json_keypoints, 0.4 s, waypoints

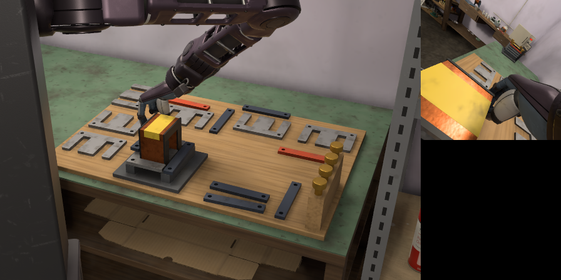R 363 -280 67, -5 6 -100, 54 84 2, 14, tips 15 23 105, 21 50 106, 6 50 105, -8 36 47, -18 35 42. Base. Camera -756 -202 700, 85 -15 -51, -17 -98 1
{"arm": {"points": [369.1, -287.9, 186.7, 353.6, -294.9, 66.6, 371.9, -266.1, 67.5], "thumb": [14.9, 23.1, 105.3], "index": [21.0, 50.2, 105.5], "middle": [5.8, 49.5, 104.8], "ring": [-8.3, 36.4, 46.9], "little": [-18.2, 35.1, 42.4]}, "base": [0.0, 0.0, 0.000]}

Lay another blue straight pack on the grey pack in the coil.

{"arm": {"points": [369.6, -289.1, 181.0, 357.7, -289.9, 61.2, 368.5, -273.0, 61.7], "thumb": [17.8, 49.2, 96.0], "index": [18.0, 37.0, 100.4], "middle": [4.7, 38.7, 99.2], "ring": [-8.4, 35.7, 47.4], "little": [-18.0, 35.1, 42.3]}, "base": [-0.1, 0.0, 0.000]}
